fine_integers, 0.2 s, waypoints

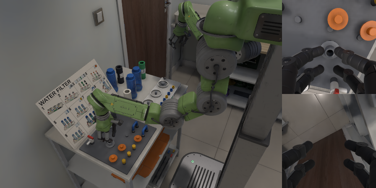R 435 -425 209, 18 -10 -98, 50 86 0, 52, tips 18 -34 147, 18 34 147, -18 34 147, -18 -34 147. L 484 327 69, -1 -1 -100, -24 97 -1, 16, tips 18 16 146, 18 -16 147, -18 -16 147, -18 16 146. Base. Camera -12 793 912, 40 -64 -66, -87 -49 -5
43526,-42501,20863,7646,28384,-769,5210,1842,-3413,14681,1842,3397,14684,-1842,3397,14684,-1842,-3398,14685,48359,32704,6949,3760,-31094,138,1561,1836,1579,14637,1842,-1583,14662,-1842,-1604,14670,-1842,1564,14643,0,0,0

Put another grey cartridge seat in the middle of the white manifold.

43489,-42552,20860,7648,28380,-772,5230,1842,-3395,14680,1842,3386,14708,-1842,3386,14708,-1842,-3386,14709,48590,33000,6175,3884,-31207,67,1515,1835,1557,14629,1842,-1553,14652,-1842,-1574,14660,-1842,1603,14660,10,15,3
